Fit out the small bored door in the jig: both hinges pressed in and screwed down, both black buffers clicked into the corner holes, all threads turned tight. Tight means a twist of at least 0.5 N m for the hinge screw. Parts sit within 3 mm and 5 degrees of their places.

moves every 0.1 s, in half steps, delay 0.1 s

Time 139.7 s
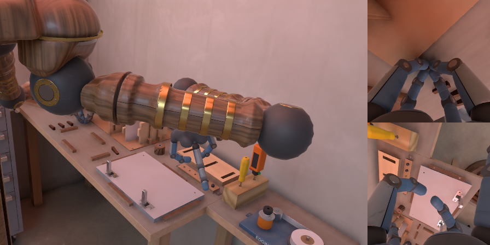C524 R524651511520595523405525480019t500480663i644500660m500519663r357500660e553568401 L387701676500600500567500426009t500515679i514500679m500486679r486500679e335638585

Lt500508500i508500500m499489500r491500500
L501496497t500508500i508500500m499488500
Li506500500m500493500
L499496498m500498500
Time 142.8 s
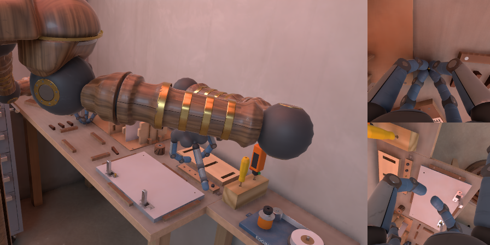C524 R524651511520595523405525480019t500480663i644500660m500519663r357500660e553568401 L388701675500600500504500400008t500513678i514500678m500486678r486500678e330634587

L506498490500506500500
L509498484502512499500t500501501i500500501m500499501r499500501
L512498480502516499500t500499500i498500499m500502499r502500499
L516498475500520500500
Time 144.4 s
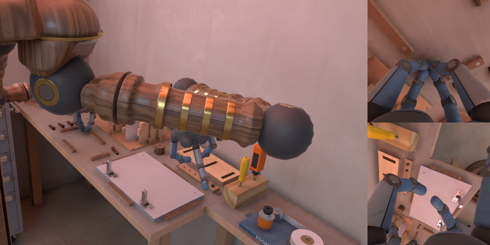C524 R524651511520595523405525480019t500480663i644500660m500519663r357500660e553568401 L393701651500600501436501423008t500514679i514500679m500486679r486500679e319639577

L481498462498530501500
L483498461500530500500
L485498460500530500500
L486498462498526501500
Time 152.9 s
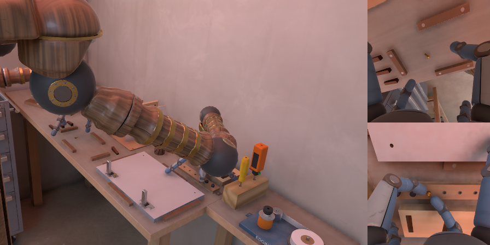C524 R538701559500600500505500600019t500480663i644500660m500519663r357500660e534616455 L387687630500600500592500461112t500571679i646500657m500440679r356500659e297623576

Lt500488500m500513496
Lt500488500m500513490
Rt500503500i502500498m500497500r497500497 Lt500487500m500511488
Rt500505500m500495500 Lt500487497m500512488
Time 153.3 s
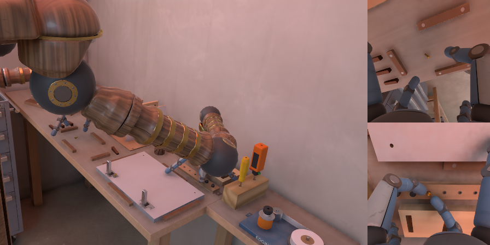C524 R538701559500600500505500600019t500480663i644500660m500519663r357500660e534616455 L387687630500600500592500461080t500557679i646500657m500457675r356500659e297623576

Rt500505500m500495500 Lt500487491m500511493
Rt500505500i503500497m500494500 Lt500489488m500511496
Rt500505500m500494500 Lt500489488m500510499
Rt500505500m500494500 Lt500488492m500506499
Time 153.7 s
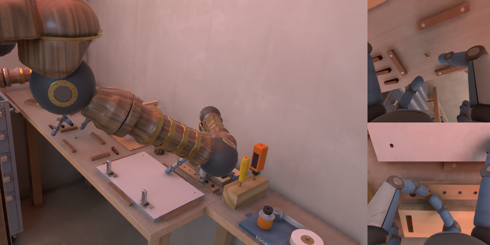C524 R538701559500600500505500600008t500486663i642500661m500514663r358500661e534616455 L387687630500600500592500461048t500539671i646500657m500471663r356500659e297623576

Rt500501500m500499499 Lm500505500
Rt500501498i502500498m500497497r498500498 Lt500494499m500504500
Ri499500500m500497496r500500499 Lt500496500
R499496498t500503499i499500501m500496498r501500500 Lt500496500
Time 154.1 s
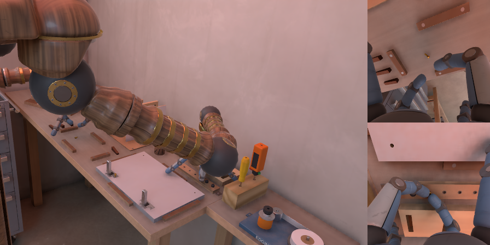C524 R538700559500600500505500600003t500489663i642500661m500511663r359500662e534616455 L387687630500600500592500461029t500527663i646500657m500479663r356500659e297623576

R499490498 Lt500495500
R499482498i501500499r498500498 Lt500495500
R500476496e506484503 Lt500499499i498500502m500503498r500500499
R499468494 Lt500498500i499500500m500501500r498500498
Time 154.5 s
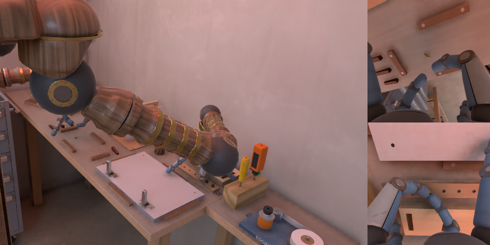C524 R538699559500600500505500600002t500489664i639500663m500511664r365500667e534615455 L387687630500600500592500461022t500521663i646500657m500480663r356500659e297623576

R496458493504500498500t500502497i498500501r496500496 Lr497500497
R490438485511502494500i497500502 Li501500499m500499501r497500497
R481420474518506490500t500502498i496500503 Li503500497r495500496
R468422458525508486500e523502421 Li503500497
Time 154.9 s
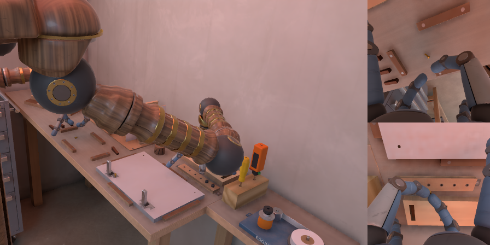C524 R537689558502600504506496600002t500489663i637500665m500511664r367500668e537612450 L387687630500600500592500461019t500520663i641500662m500481663r357500661e297622576

R458434445526506486500 Li505500496r497500497
R448448435525508486500 Li503500497
R433466420522510490500
R422490408515510494500e480542410 Li505500496
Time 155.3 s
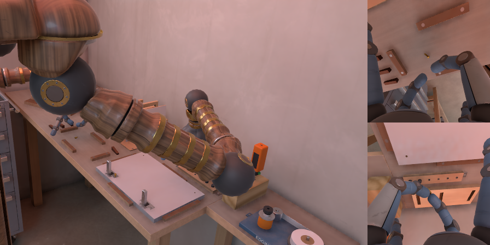C524 R529674548514596522510476597002t500489663i634500667m500511664r367500668e540615430 L387687629500600500592500461019t500519663i642500661m500481663r354500658e297623576

R421510407507510501500e475538422 Li505500496
R422526408497512506500e473540439
R423538410486512512500e473536463
R429546416477510517500e477532479
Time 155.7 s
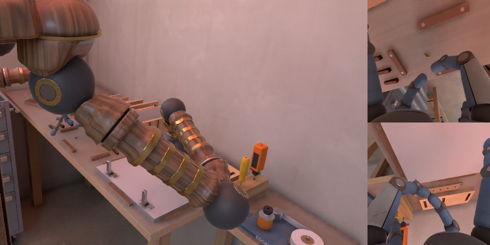C524 R512674528518594528518469593002t500489663i634500667m500511664r367500668e535625412 L387687629500600500592500461019t500519663i645500659m500481663r354500658e298622576

R432550423470508521500e478528494 Li501500499
R441552430470508521500e480526502
R452548442475506516500
R463540454482504512500
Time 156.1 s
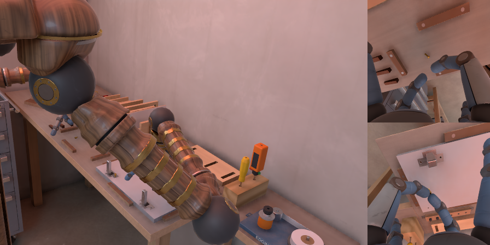C524 R497685511506599510528489595002t500489663i634500667m500511664r367500668e530631408 L387687630500600500592500461019t500519663i646500658m500481663r354500658e298622576

R474530469489502509500
R485524481493502504500
R492518490
R498512496
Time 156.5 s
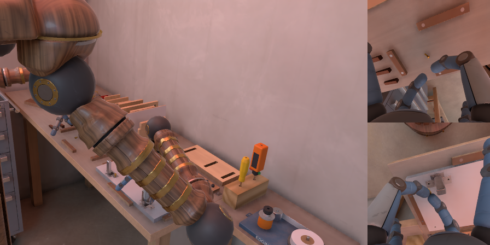C524 R491692504500600501530499595002t500489663i634500667m500511664r367500668e527634406 L387687629500600500592500461019t500519663i646500657m500481663r354500658e298623576

R501508497
R501506497
hold
hold
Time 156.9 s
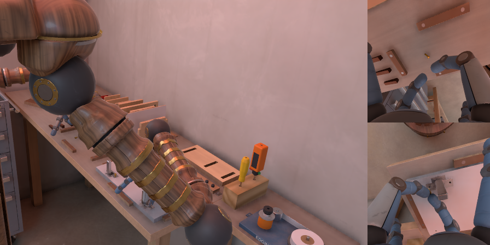C524 R490695504500600500530500595002t500489663i634500667m500511664r367500668e526635406 L387687630500600500592500461019t500519663i646500657m500481663r354500658e298623576

R499500498
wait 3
R499500498
R499502498
R499504498
R501504497
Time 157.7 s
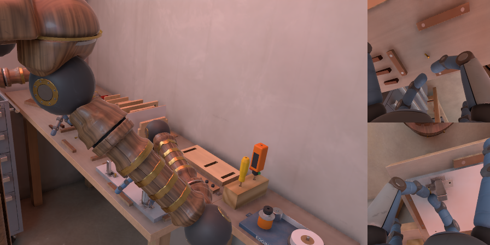C524 R490695504500600500530500595002t500489663i634500667m500511664r367500668e526635406 L387687630500600500592500461019t500519663i646500657m500481663r354500658e298623576

R501504497
R499504498
R499504498
R501504497
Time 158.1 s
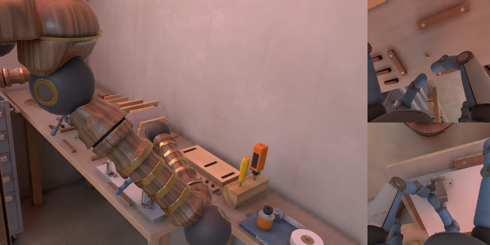C524 R490696504500600500530500595002t500489663i634500667m500511664r367500668e526635406 L387687630500600500592500461019t500519663i646500657m500481663r354500658e298623576

R501504497
hold
R500502496
hold
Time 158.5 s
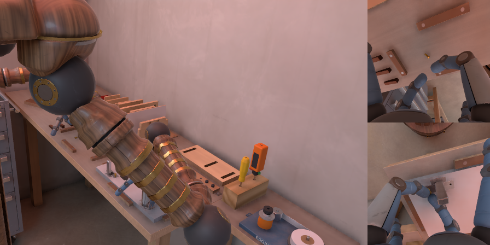C524 R490697504500600500530500595002t500489663i634500667m500511664r367500668e525636406 L387687630500600500592500461019t500519663i646500657m500481663r354500658e298623576

hold
R499500498
hold
hold
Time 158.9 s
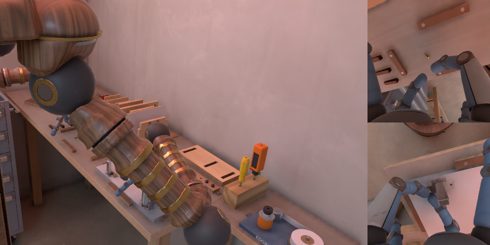C524 R490698504500600500530500595002t500489663i634500667m500511664r367500668e525636406 L387687630500600500592500461019t500519663i646500657m500481663r354500658e298623576

R501500497
hold
R501502497
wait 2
Rt500502499m500497498r495500496 L501514497500498500500
Rt500501500m500499500r498500499 L501532497500496500500
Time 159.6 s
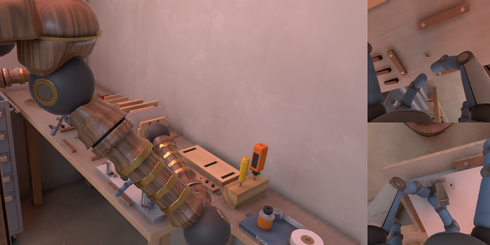C524 R490698504500600500530500595002t500489663i634500667m500510663r367500668e525636406 L387687630500600500592500461019t500519663i646500657m500481663r354500658e298623576

Rt500499500m500501500r499500500 L501542497500494500500e510516492
R500500496t500498500m500502500 L501544497502492499500e510516492
Rt500497500m500503500 L499534498
R501496497t500497500m500503500 L501520497500498500500
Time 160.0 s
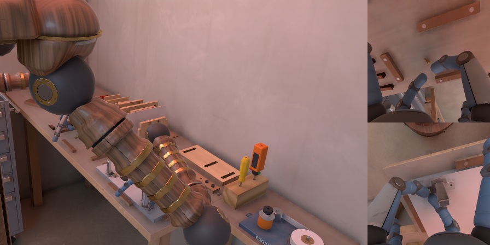C524 R490698504500600500530500595003t500488663i634500667m500511663r366500668e525636406 L387696630500600500594500465019t500519663i646500657m500481663r354500658e299626574

R501482497t500495500i502500498m500506500r497500498 L499512498
R504466500502502499500t500490500i507500495m500510500r492500494 L499508498
R521452513505506493500t500486500i509500493m500515500e519480514 L501504497
R542442522508512486500t500484501i508500494m500517501r493500494e545448523 L501502497
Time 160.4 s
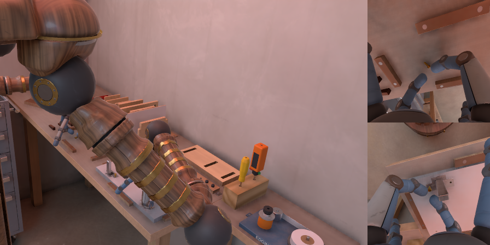C524 R491694504500600501531499595016t500482663i637500665m500517663r364500666e526635406 L387700630500600500594500466019t500519663i646500657m500481663r354500658e300628573

R561434519513516482500t500486505i504500496m500518508r494500494e545444507
R573428508518520479500t500490506r495500495e528460480
R576428485522524481500e513472449
R578430468521524484500r498500498
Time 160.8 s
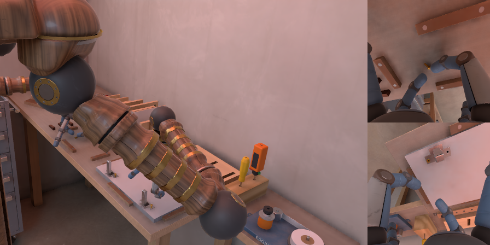C524 R504680508514599509541486590055t500463668i644500659m500538669r357500659e534625406 L388701630500600500594500466019t500519663i646500657m500481663r354500658e300628573

R580436454518526490500i501500499r499500499
R577444446512526498500
R576450440508526502500r499500500e485484424
R575452433506528503500e484482425
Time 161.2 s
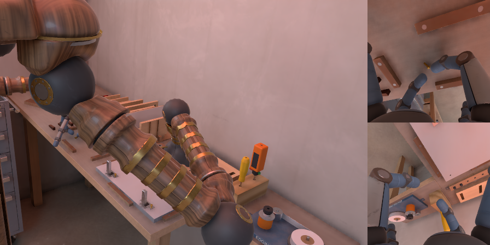C524 R522665500524595518556471577058t500461670i646500658m500540671r355500658e533621389 L387701630500600500594500466019t500519663i646500657m500481663r354500658e300628573

R574456427505528504500t500499501e481482428
R571462422503528505500e491458430
R570466420497528504500e504436432
R569470418496526500500e496448443
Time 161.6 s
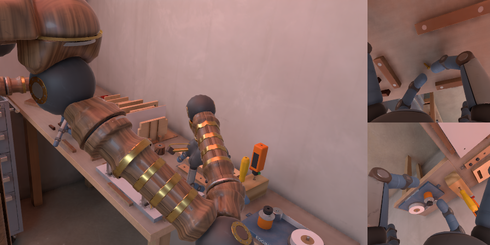C524 R539656484524596517573471562059t500460670i646500657m500540671r354500657e529615372 L387701630500600500594500466019t500519663i646500657m500481663r354500658e300628573

R564476421495524498500e486468446
R557484425495520496500
R549492436497516495500
R540498448497512495500
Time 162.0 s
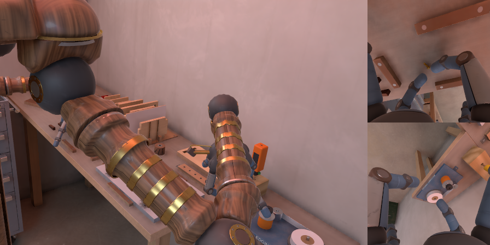C524 R553650467527596510583472549060t500460671i646500657m500540671r354500657e526607359 L388701630500600500594500466019t500519663i646500657m500481663r354500658e300628573

R528504464500508496500
R518508479501504497500
R508506489499502498500
hold
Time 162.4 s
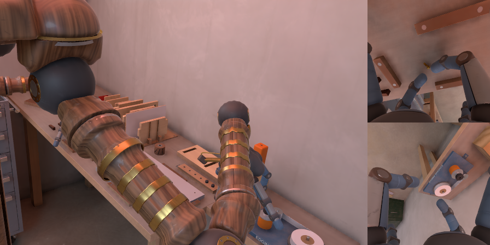C524 R560651458530595508585470543060t500460671i646500657m500540671r354500657e521607353 L388701630500600500594500466019t500519663i646500657m500481663r354500658e300628573

hold
hold
hold
hold
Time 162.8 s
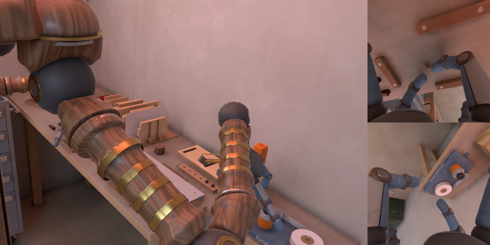C524 R561652458530595507585470543060t500460671i646500657m500540671r354500657e521607353 L388701630500600500594500466019t500519663i646500657m500481663r354500658e300628573

Rt500491505i495500504m500509505r505500504
Rt500468512i484500512m500531511r516500512
Rt500448510i472500518m500551510r528500517
Rt500446502i470500516m500553503r529500516
Ri479500510m500540497r521500510
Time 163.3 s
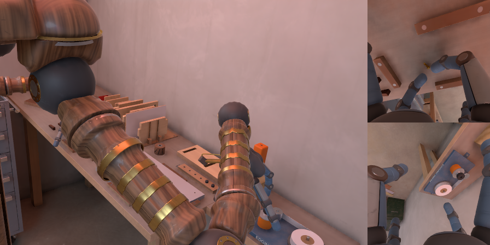C524 R561652458530595507585470543143t500417683i625500672m500579683r375500672e521607353 L388701630500600500594500466019t500519663i646500657m500481663r354500658e300628573

Rt500482496
hold
Rm500503499
Rt500499500
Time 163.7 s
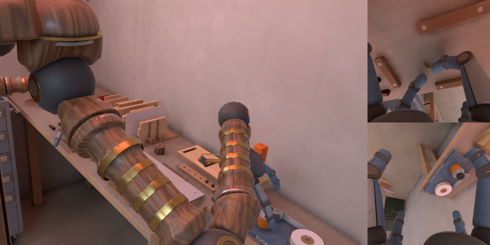C524 R561652458530595507585470543195t500391679i610500678m500609679r390500679e521607353 L388701630500600500594500466019t500519663i646500657m500481663r354500658e300628573

Rt500507500i496500500m500498500r503500500
Rt500513500i491500500m500492500r508500500 L498502496
Rt500512500i488500500m500488500r511500500 L498508496
Rt500508500i488500500m500489500r511500500 L498512496
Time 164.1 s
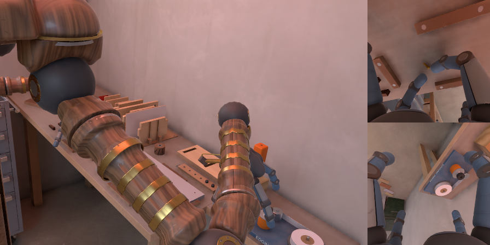C524 R561652458530595507585470543183t500400679i603500679m500603679r396500679e521607353 L387701629500600500594500466019t500519663i646500657m500481663r354500658e300628573

Rt500505500i488500500m500489500r511500500 L496514497
Rt500504500i488500500m500489500r511500500 L497514499
Rt500505500i488500500m500489500r511500500 L499512498
Rt500506500i488500500m500489500r511500500 L499506498
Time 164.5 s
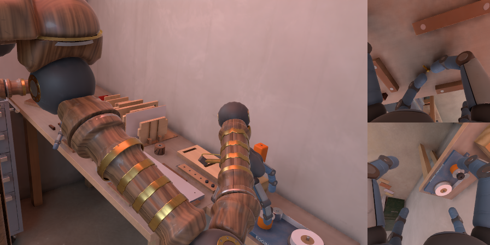C524 R561652458530595507585470543161t500408679i587500679m500589679r411500679e521607353 L387705629500600500594500466019t500519663i646500657m500481663r354500658e300629572

Rt500507500i488500500m500489500r511500500 L499502498
Rt500508500i488500500m500489500r511500500
Rt500509500i488500500m500489500r511500500 L499500498
Rt500509500i488500500m500489500r511500500
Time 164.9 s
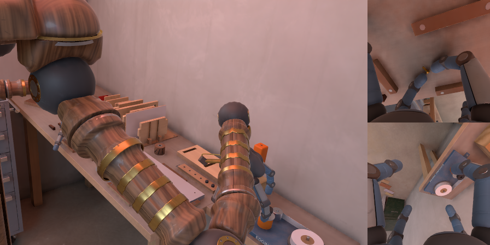C524 R561652458530595507585470543138t500417679i573500679m500575679r424500679e521607353 L387705629500600500594500466019t500519663i646500657m500481663r354500658e301630571

Rt500509500i488500500m500488500r512500500
Rt500509500i488500500m500488500r512500500
Rt500510500i488500500m500488500r512500500
Rt500512500i488500500m500487500r512500500 Lm500499500
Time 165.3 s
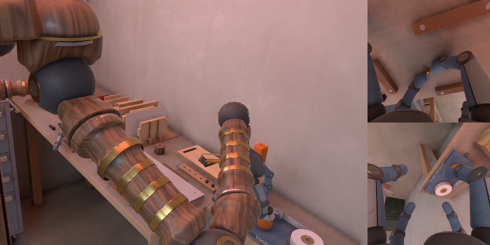C524 R561652458530595507585470543112t500429679i558500679m500561679r439500679e521607353 L387705629500600500594500466019t500519663i646500657m500481663r354500658e301630571

Rt500512500i488500500m500487500r513500500
Rt500512500i495500500m500487500r513500500
Rt500512500i495500500m500494500r506500500
Rt500513500i496500500m500495500r505500500
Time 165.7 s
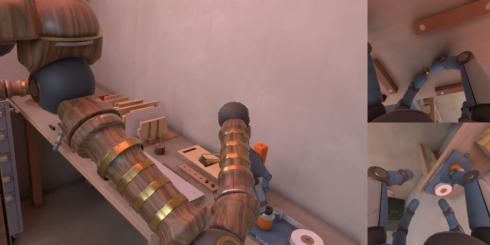C524 R561652458530595507585470543081t500445679i547500679m500546679r454500679e521607353 L387706629500600500594500466019t500519663i646500657m500481663r354500658e301630571

Rt500501499i497500499m500496499r504500499
Rt500501499i494500499m500494498r507500498
Rt500505500i499500500m500500499r501500500 Lt500495500m500504500
Rt500504499i498500499m500497499r503500499 Lm500505500
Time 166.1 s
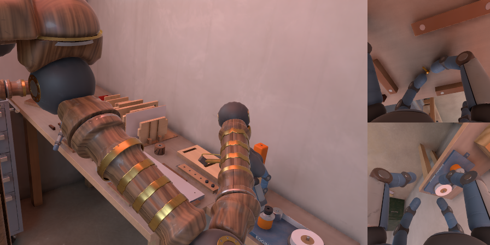C524 R561652458530595507585470543071t500450678i543500678m500541678r458500678e521607353 L387706629500600500594500466019t500519663i646500657m500481663r354500658e301630571

Rt500502500i498500500 Lt500495500m500505500
Rt500502501i501500501m500502501r498500501 Lt500495500m500505500
Rt500502500i498500500m500499500r501500500 Lt500495500m500505500
Rt500500501i502500500m500503501r497500501 Lt500495500m500505500
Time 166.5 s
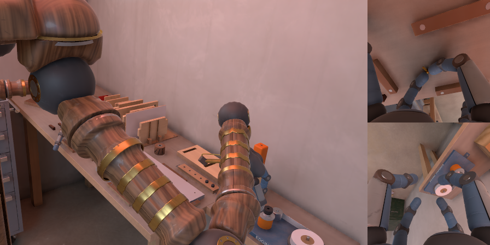C524 R561652458530595507585470543065t500455679i541500678m500540678r460500678e521607353 L387706629500600500594500466007t500513663i646500657m500486663r354500658e301630571

Rt500501500i502500500 Lt500499499i499500501m500502498r501500501
Li496500504m500502497r505500504
Li495500505r508500506
L498494501t500498498i495500504m500503498r508500506
